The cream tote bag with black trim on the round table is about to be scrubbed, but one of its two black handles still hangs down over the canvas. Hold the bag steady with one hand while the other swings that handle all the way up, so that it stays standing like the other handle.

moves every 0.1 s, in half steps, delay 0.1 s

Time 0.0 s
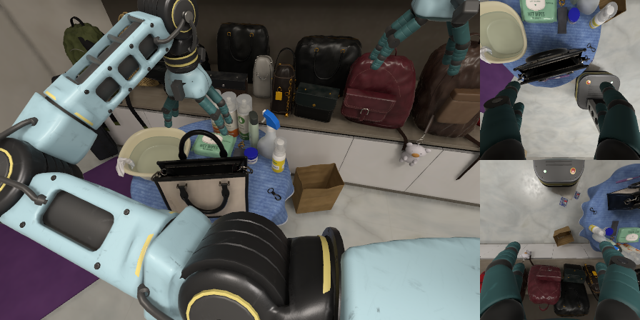C552 R580564359500600500403500524112t519434631i519566631m481566631r481434631e617524293 L472588350500600500597500476112t519566631i519434631m481434631r481566631e433556288

R503500496 L500498498
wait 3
R500498498 Le499502504
hold
hold
Le499502504
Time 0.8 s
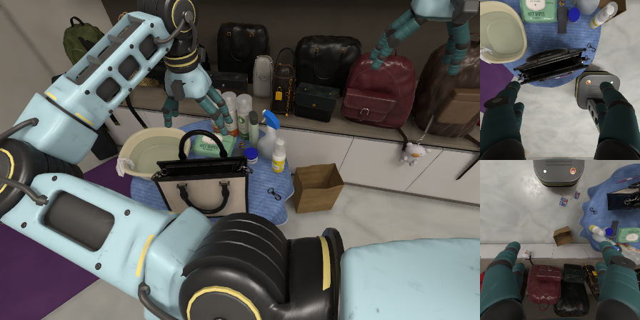C552 R580564359500600500403500524112t519434631i519566631m481566631r481434631e616524293 L472588350500600500597500476112t519566631i519434631m481434631r481566631e434556288

L503498496e499502504
Le500502502
Le500500500
Le500500500
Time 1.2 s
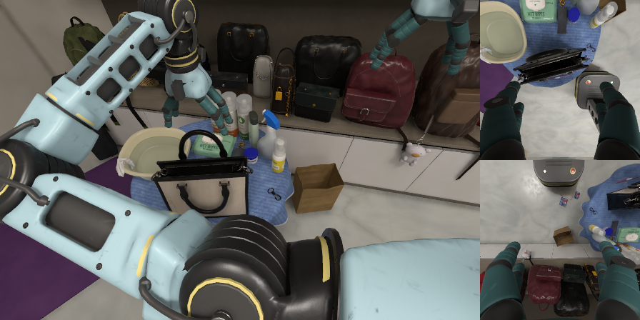C552 R580564359500600500403500524112t519434631i519566631m481566631r481434631e616524293 L472588350500600500597500476112t519566631i519434631m481434631r481566631e434556288

R503500496 Le500500500
Le500500502
Le500500502
Le500500502
Le500500502
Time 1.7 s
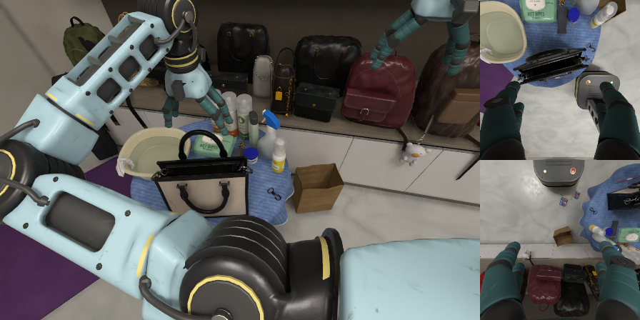C552 R580564359500600500403500524112t519434631i519566631m481566631r481434631e616524293 L472588350500600500597500476112t519566631i519434631m481434631r481566631e434557288

Le500500502
R501500496t500505500i500495500m500495500r500505500 L498500498t500494500i500506500m500506500r500494500e498502498
R491506494497506506500 L489512492507496495500t500488500i500512500m500512500r500488500e492516478
R479514494494512511500t500505500e497506506 L476524486514492490500t500488500i500512500m500512500r500488500e482442426
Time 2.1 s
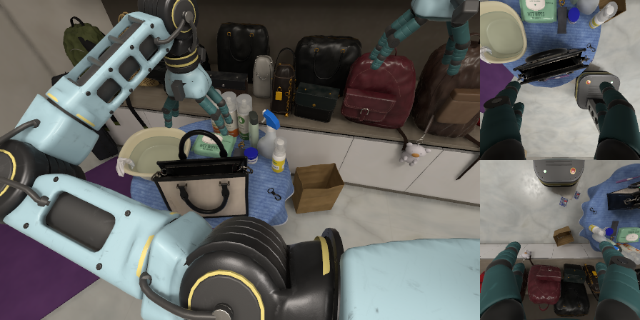C552 R580564359500600500403500524110t519437631i519563631m481563631r481437631e616524293 L472588350500600500597500476109t519562631i519437631m481437631r481563631e433557287

R463526492489520516500t500506501i500490502m500490502r500510502e492520513 L461542477523484486500t500489500i500511500m500511500r500489500e486388380
R451534491486526522500t500501500i500499500m500499500r500501500 L443554468529478483500t500489500i500511500m500511500r500489500
R445540490484530524500 L423560462539472484500t500489500i500511500m500511500r500489500
R439540487483530526500t500498499 L410558458548468490500t500489500i500511500m500511500r500489500
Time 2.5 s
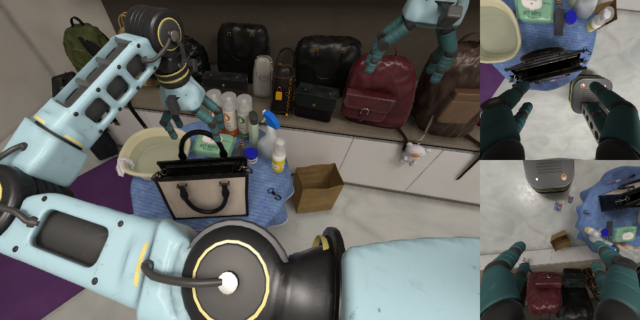C552 R575568359492600495406494533099t519442632i519557632m481557632r481443632e615526295 L470595348511599504598490481083t519549631i519449631m481449631r481551631e431560279

R440540485485532528500i500502499m500502499 L406554455554468495500t500489500i500511500m500511500r500489500
R440542484485532528500 L413552454549470496500t500489500i500511500m500511500r500489500
R442544486483532529500 L423558454542470491500t500488500i500511500m500511500r500489500
R437546489483532528500 L423566452537468488500t500488500i500512500m500512500r500488500
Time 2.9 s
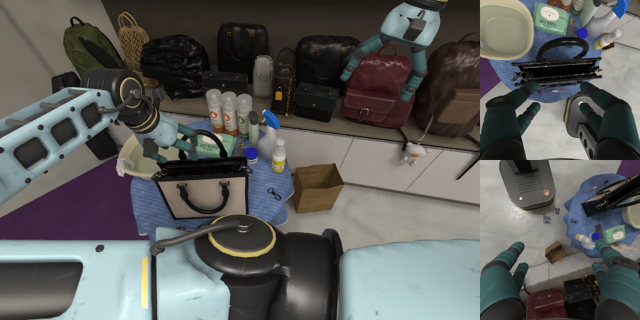C552 R564575356475596488416484552104t519440631i519560631m481560631r481440631e616532297 L455606341516593532599485497053t519533631i519464632m481464632r481536631e435536248

R435544487483532528500 L429564451532468489500t500494500i500512500m500512500r500488500
R436542485483532528500 L439556451528468493500t500495500i500506500m500506500r500494500
R438542485483532528500 L453548455523470496500t500498499i500502499m500502499r500498499
R438544485485532528500e511516504 L460540461519474497500t500494498i500507498m500507498r500494498
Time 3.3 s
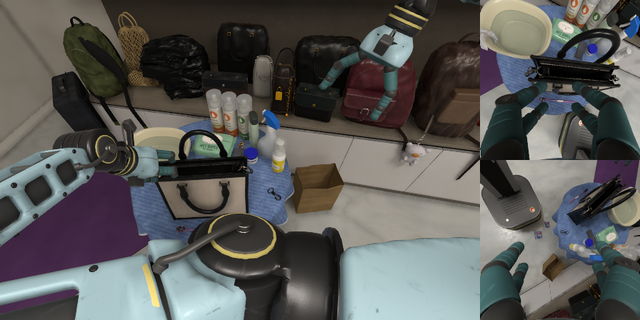C552 R553582355459590485429479567104t519440631i519560631m481560631r481440631e618536299 L444616334514585550597478511033t519524631i519475632m481475632r481525632e439535237

R438544485485532528500e502498500 L465536466516476499500t500499500i500502500m500502500r500498500
R438544485483532528500e492488497 L467536466516476499500i500501500m500501500
R439542487483532528500e490490496 L470536462516472499500t500502501
R441542488483534528500e490494498 L474538461516470499500e510444536
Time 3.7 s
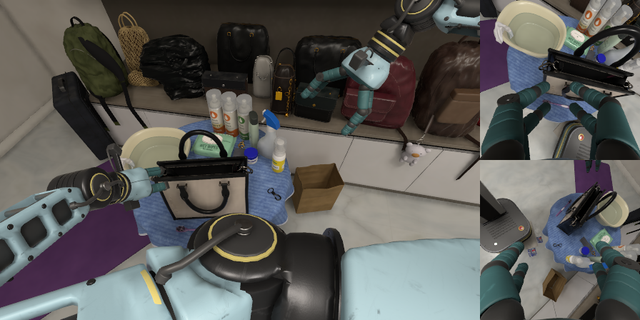C552 R542589353444582485445477580104t519440631i519560631m481560631r481440631e618536299 L438623329507580560594475522029t519522631i519477631m481477631r481523631e441535233

R445542490485532528500e492500501 L482536460519468497500e509404601
R447540491485530526500e493506503 L493534460521470496500e504410627
R449540491485530526500e495512505 L501532462523470496500e496450605
R447542491485532526500e499520508 L508530463527472497500e485496564
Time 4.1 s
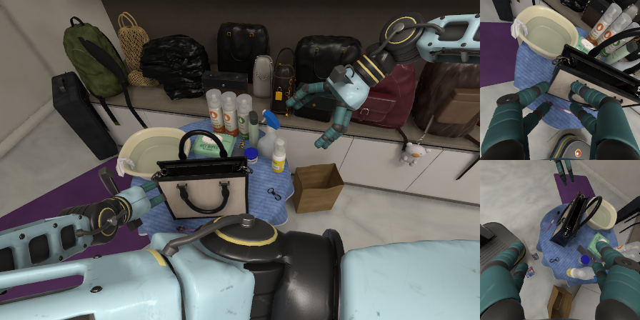C552 R533595351432573488461478589104t519440631i519560631m481560631r481440631e617536299 L435628325499574567590471533030t519523631i519477631m481477631r481523631e442524244

R447540489485532526500e500528510 L526528468531476495500e474532532
R447542489483532526500 L541528473537480496500
R449540491483532526500 L556528481543486497500
R448542493483534528500e500546512 L563526487545492498500
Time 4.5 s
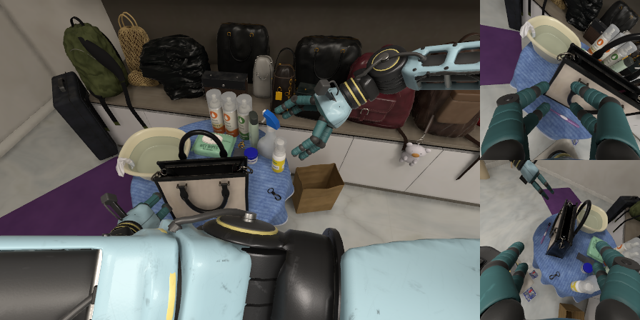C552 R523602350420560496482483597104t519440631i519560631m481560631r481440631e616542301 L439633319491560580583461539030t519523631i519477631m481477631r481523631e437529253

R450540495483534528500e498548512 L566524493547496498500
R452540496485532528500e498554512 L566520495545500500500e461608572
R456538496485530526500e498558510 L559516498540502501500e472602582
R462534497486530524500e501560508 L549512500534502502500e482590578
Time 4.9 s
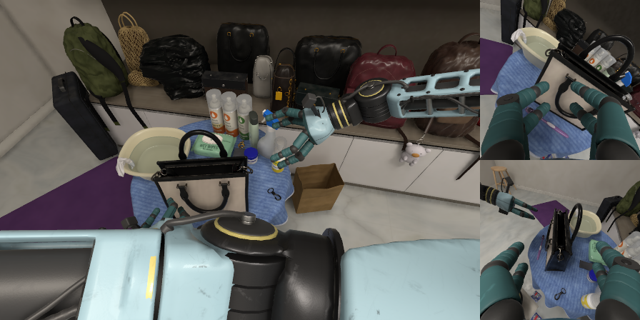C552 R515608350412548505501491600104t519440631i519560631m481560631r481440631e616550303 L449637319489539592582451530030t519523631i519477631m481477631r481523631e430546262

R470530499488526520500 L538510501528502503500e491576565
R476522498491520517500 L530506501522502502500e497560552
R484514497494514511500 L520504499e500540535
Le501520518
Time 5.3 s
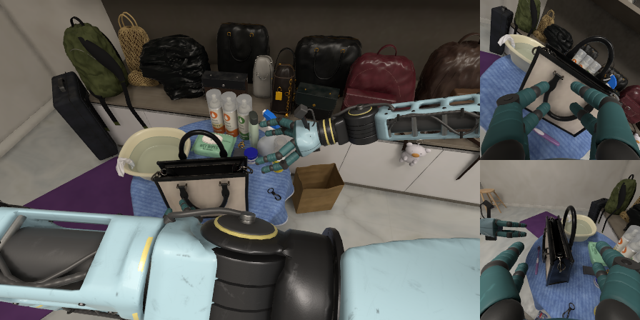C552 R509613350409539515515498599104t519440631i519560631m481560631r481440631e617558304 L455638319490524596583449522030t519523631i519477631m481477631r481523631e429556271

hold
L502500498502500500500
L502498498
hold
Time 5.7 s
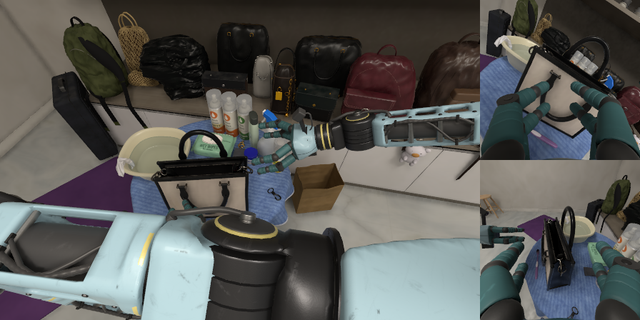C552 R509613350409537516518500598104t519440631i519560631m481560631r481440631e617559304 L456639319490522597583448520030t519523631i519477631m481477631r481523631e429557272

hold
hold
hold
R503498496 L501498496
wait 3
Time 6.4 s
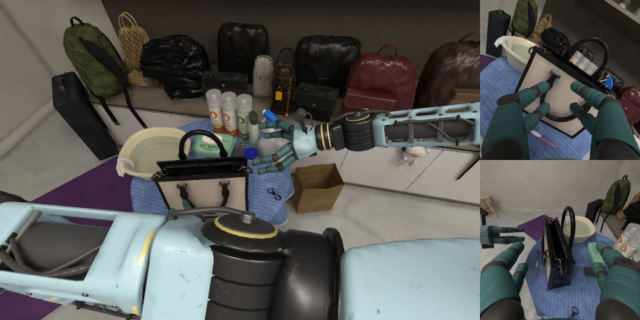C552 R509613350409537516518500598104t519440631i519560631m481560631r481440631e617559304 L456638319490522597583448520030t519523631i519477631m481477631r481523631e429557272

hold
R502504498e496504499 L502504498e500506500
R502516498e496516499 L502516498e500518502
R500534498e498534500 L502534498e500536500
R500552498e498552500 L500552498e500554502
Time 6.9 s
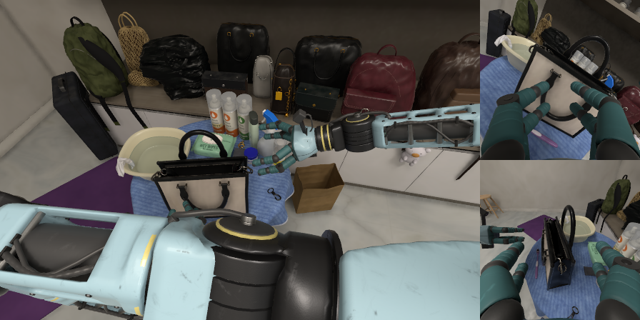C552 R509616350409537516518500598104t519440631i519560631m481560631r481440631e617561304 L456641319490522597583448520030t519523631i519477631m481477631r481523631e429560272

R500566498e496566499 L500568498e500568510
R502564498e498564500 L500564500e501566508
R502558498e498558500 L500558500e501560506
R502548498e498550500 L502548498e500550500
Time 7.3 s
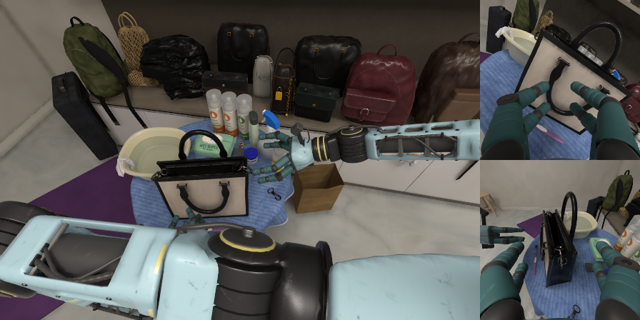C552 R509626350409537516518500598104t519440631i519560631m481560631r481440631e617571304 L456651319490522597583448520030t519523631i519477631m481477631r481523631e430570273

R501546496e498548500 L503548496e500548500
R501548496e498550500 L502548498e500548500
R500548498e498550500 L500548498e500548498
R502540498e498544500 L500540498e500540490
